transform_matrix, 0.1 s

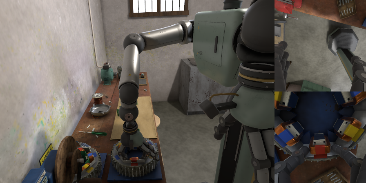R 468 69 80, -4 -1 -100, -99 14 4, 46, tips 0 -33 145, 23 94 136, 0 31 147, -23 101 131. L 303 451 399, 0 0 -100, 0 -100 0, 126, tips 0 76 145, 23 -74 147, 0 -74 147, -23 -74 147. Base. Camera 529 684 649, -13 -92 -38, -99 16 -4
right matrix: -0.144 -0.989 -0.045 0.468 -0.990 0.144 -0.009 0.069 0.015 0.043 -0.999 0.080; gripper: 0.046; thumb: 0.000 -0.033 0.145; index: 0.023 0.094 0.136; middle: 0.000 0.031 0.147; ring: -0.023 0.101 0.131
left matrix: 1.000 0.000 -0.002 0.303 0.000 -1.000 -0.002 0.451 -0.002 0.002 -1.000 0.399; gripper: 0.126; thumb: 0.000 0.076 0.145; index: 0.023 -0.074 0.147; middle: 0.000 -0.074 0.147; ring: -0.023 -0.074 0.147
base: 0.000 0.000 0.000

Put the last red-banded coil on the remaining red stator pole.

right matrix: -0.143 -0.989 -0.044 0.468 -0.990 0.144 -0.009 0.070 0.015 0.042 -0.999 0.097; gripper: 0.057; thumb: 0.000 -0.038 0.145; index: 0.023 0.100 0.131; middle: 0.000 0.036 0.147; ring: -0.023 0.101 0.130
left matrix: 1.000 0.001 -0.002 0.303 0.001 -1.000 -0.001 0.451 -0.002 0.001 -1.000 0.400
